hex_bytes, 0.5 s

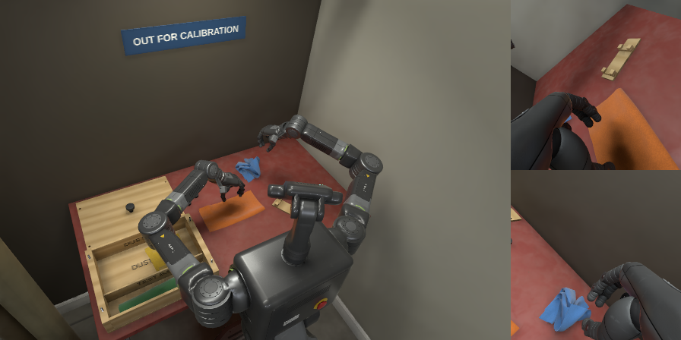R 123 924 1105, -9 99 10, -69 -13 71, 22, tips 15 28 124, 23 65 125, 6 65 125, -10 40 66, -21 39 59. L -8 1069 936, 2 100 1, -85 2 -52, 58, tips 15 -10 124, 24 -83 126, 6 -83 125, -10 -41 66, -21 -39 60. Base. Camera 2026, 6 69 72, 100 -9 0

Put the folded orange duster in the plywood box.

800800800800800800C4480080080080080080080080080080080080080080080080A7E5A06800800800659800800800800800800800800800800800800800800800800800800
